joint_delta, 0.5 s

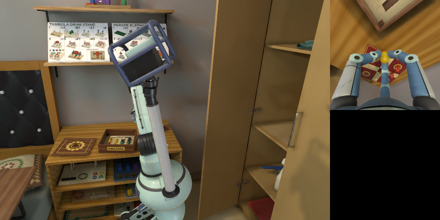R joints 91 38 85 13 58 -24, -28 -574 103, -1 -1 -100, 28 -96 1, 17, tips 0 -18 146, 14 8 146, -14 8 146. Torso joints 169. Base. Camera 86 1085 858, -18 -91 -36, -98 19 1

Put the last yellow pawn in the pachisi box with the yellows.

R383411604511466448485t500508497i491494495m509495496 B500500500
